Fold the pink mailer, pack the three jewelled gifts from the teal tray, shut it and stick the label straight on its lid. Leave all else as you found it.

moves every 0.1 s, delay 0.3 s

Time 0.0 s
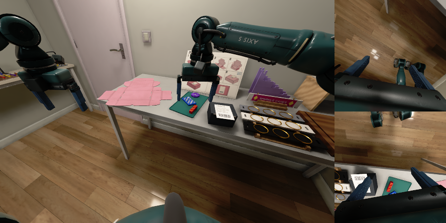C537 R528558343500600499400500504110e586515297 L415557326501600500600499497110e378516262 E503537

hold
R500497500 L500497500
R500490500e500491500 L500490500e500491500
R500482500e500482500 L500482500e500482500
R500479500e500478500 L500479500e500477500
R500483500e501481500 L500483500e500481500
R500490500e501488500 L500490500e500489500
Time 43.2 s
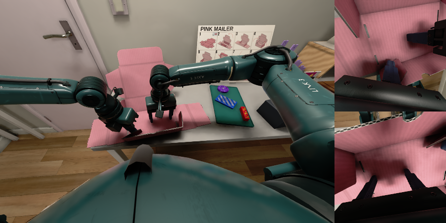C550 R495605325498600500403498477076e570539322 L470599305525597506596476482000e389525275 E490549

L493464507497491499500
L495473505498494500500
L497486503499497500500
L499496502
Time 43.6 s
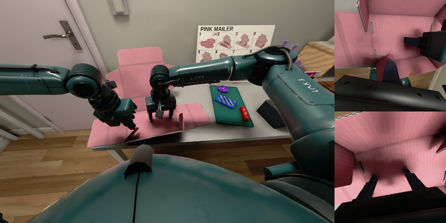C550 R495605325498600500403498477076e570539322 L469588306525597507597475499000e388520273 E490549

hold
hold
hold
hold
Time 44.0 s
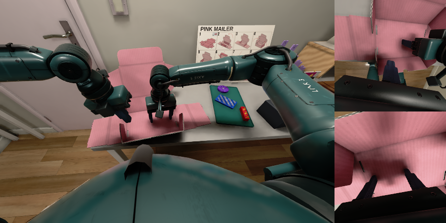C550 R495605325498600500403498477076e570539322 L468580307526596506596474505000e387517270 E490549

R501498500499500503479 L491501501499499502540
R502483500 L480501501498499503540e493498490
R502462500499500503500 L469500501498498504540e488498483
R505448500 L461499500498498505540
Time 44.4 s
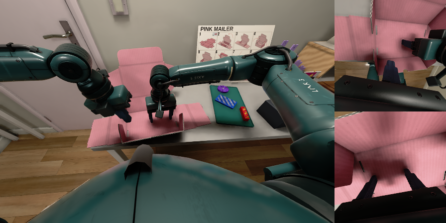C550 R495605325498600500403498477076e570539322 L468580307526596506596474505000e387517270 E490549

R513447502500499501500 L458500501498498506535
R525454505 L457501501498498507500
R542472508499498500500 L458501501498498507500
R555491511499496499500e549497481 L459501501498498507500
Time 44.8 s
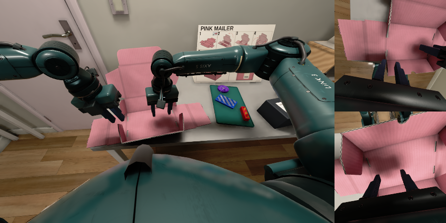C550 R496592325495600499403495477055e573533321 L456580307520598504598480508029e383517264 E490549

R562503513499496499500 L461506501498499506500
R562505513500496499500 L463511501498499506500e493504487
R560509512500496499500 L472520501498499504500
R556514511500496499500 L482527500499499503500
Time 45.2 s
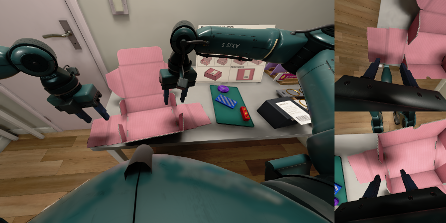C550 R512579328495600498404495474055e588528316 L439580307511599502599489511055e377519256 E490549

R543526509499497499500 L491533500
R526536506 L497533500
R512543503 L499533500
R504542501 L500530500
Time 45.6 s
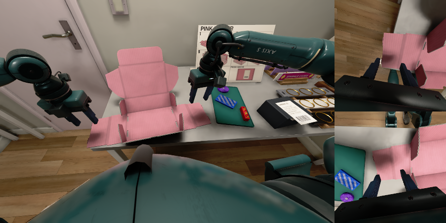C550 R537583333495600498405495468055e608532304 L427588307505600499599495512055e375522252 E490549

R500535501e500509502 L500522500e502505506
R499526500 L500513500
R500515500 L500506500
R500508500 L500505499
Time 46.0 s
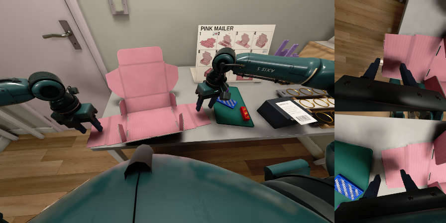C550 R544599334496600497406495467055e612538301 L426601307505600499599495513055e375527254 E490549

hold
hold
R496504499 L503503501
R492502497 L506501502
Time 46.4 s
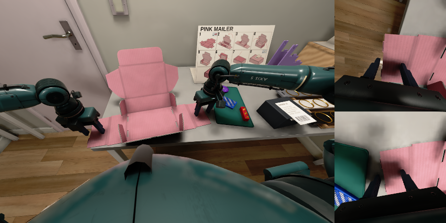C550 R544606335496600498406496467055e611540301 L426605307505600500599495513055e375528255 E490549

R489502497 L508501503
R491501498500500500500 L507501503500500501500
R494499499504500501500 L505499502503500501500
R495497499508500503500 L505497502508500501500
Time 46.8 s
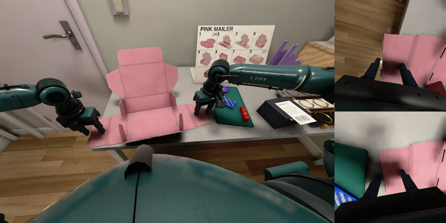C550 R543606334496600498406496467054e611540302 L427605308505600500599495513054e375528255 E490549

R495495499512500504500 L505495502513500501500
R494493499514501506500 L505493502515499501500
R493491500511506508500 L506491503514495498500
R492490501506511510500 L507489504510490494500
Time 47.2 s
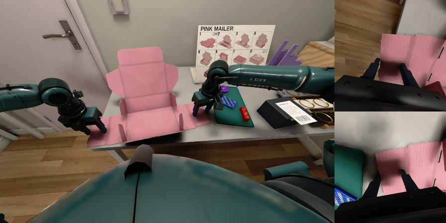C550 R542605334496600503405497467056e611540301 L427604308502600504599497513056e375527255 E490549

R490487501502511511500 L508486505506489491500
R490485500499509510500 L508485504503491490500
R491488499498505508500 L508489503502495492500
L506496502
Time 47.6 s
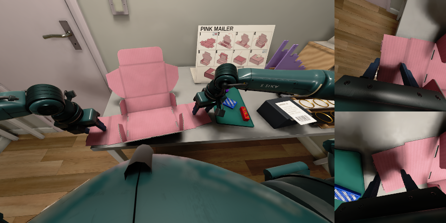C550 R541602334489598519403494476056e616540297 L428601309501598522598494521056e373528249 E490549

hold
hold
R491492498497495505500 L508492502499504494500
R487483497494492507500 L513483504497508490500e500494498
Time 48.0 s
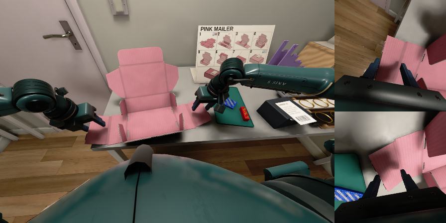C550 R540598335484597519402486485056e617539295 L429597310506597524595487529056e372528246 E490549

R478474495491493509500 L522474506496507488500e503491505
R470469494489495509500 L530469508495505487500e507488513
R462469492489497509500e482490519 L536469509494503488500
R459471491491497507500e478490522 L540471509494502490500
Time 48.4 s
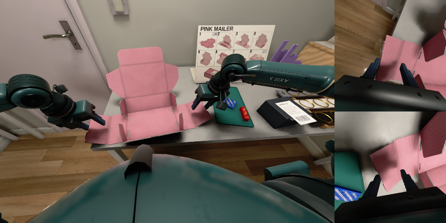C550 R538594334479597515404482480056e617539295 L431593310513597522595482524056e372527246 E490549

R457478490492497506500e474491523 L543478509495502491500
R455486489492497505500 L545486510495503492500
R454493489495499504500 L545494510497502494500
R461498491498500503500 L539499508
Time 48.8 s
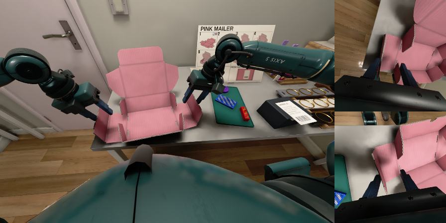C550 R524582331469595500407470479055e610535302 L444581313528595513593470522055e376522254 E490549

R494502499500500501500 L507502501
R529504507500500499500 L471504494500500501500e484504479
R548508511 L451508489e476508465
R550514511501500498500 L450513489500500502500
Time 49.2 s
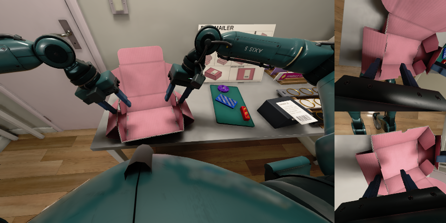C550 R507578327464593492409463479055e598533311 L462577317536593508591464521055e384519266 E490549

R547518511 L453517489
R540517509 L459517491
R525511505 L475512494
R510504502 L491505498
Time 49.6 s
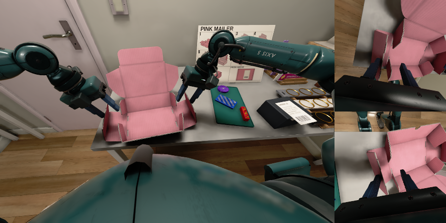C550 R522581331466594492409465479055e608535304 L447580314534594508591465521055e376522255 E490549

hold
hold
hold
hold
